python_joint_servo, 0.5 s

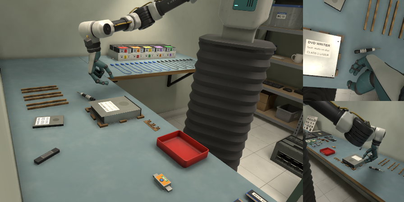R joints -4 58 85 69 -91 55, 292 -497 906, -38 66 -64, 33 -56 -76, 21, tips 15 29 124, 24 64 126, 6 65 126, -9 40 65, -21 39 60. Torso joints 456. Base. Camera 1093 34 1226, -86 -33 -40, -40 91 9
arm.servo_j([-0.064, 1.020, 1.485, 1.208, -1.588, 0.961])
arm.gripper.move(0.021)
arm.move_thumb(0.015, 0.029, 0.124)
arm.move_index(0.024, 0.064, 0.126)
arm.move_middle(0.006, 0.065, 0.126)
arm.move_ring(-0.009, 0.040, 0.065)
arm.move_little(-0.021, 0.039, 0.060)
torso.move(0.456)
base.move(0.000, 0.000, 0.000)

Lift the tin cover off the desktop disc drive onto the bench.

arm.servo_j([-0.067, 1.021, 1.493, 1.208, -1.588, 0.968])
arm.gripper.move(0.020)
arm.move_thumb(0.015, 0.028, 0.124)
arm.move_index(0.024, 0.063, 0.125)
arm.move_middle(0.006, 0.064, 0.126)
base.move(-0.015, -0.086, 0.283)
